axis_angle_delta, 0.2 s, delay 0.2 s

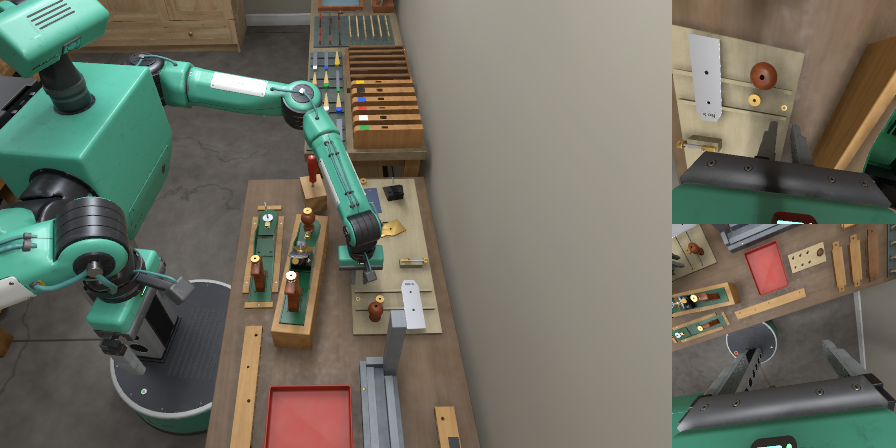R 376 -439 522, 0 0 -100, 0 -100 0, 110. L 655 -39 106, -1 0 -100, -99 -14 1, 20. Base. Camera 687 -718 1116, -9 65 -76, 99 12 -1

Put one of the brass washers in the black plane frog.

right position: 0.0 0.0 0.0; rotation: 0.70 0.71 0.11 0.1
left position: 0.0 -0.2 -5.2; rotation: 0.23 -0.60 -0.77 0.6
base: 0.0 0.0 0.0
